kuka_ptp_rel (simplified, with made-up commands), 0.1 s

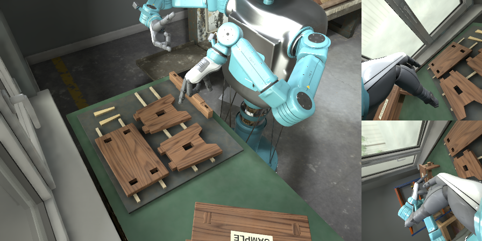R joints 87 54 -72 109 -23 30 -96, 482 -48 476, -17 83 53, 46 54 -71, 72, tips 15 -12 123, 16 105 124, 6 44 74. L joints 90 35 -55 115 59 -108 64, 506 149 350, 0 0 -100, -100 0 0, 72, tips 15 12 123, 16 -106 124, 6 -44 74. Torso joints 284. Base. Camera 934 730 986, -37 -58 -73, -84 54 0

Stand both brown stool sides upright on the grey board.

R: PTP_REL {A1 -2.14, A2 -1.54, A3 -0.37, A4 -1.39, A5 7.43, A6 -6.25, A7 1.71}
R: GRIP(71.5)
L: PTP_REL {A1 -0.13, A2 0.07, A3 -0.04, A4 0.10, A5 -0.06, A6 0.08, A7 0.04}
L: GRIP(71.5)
SET_torso({t1 0.8})
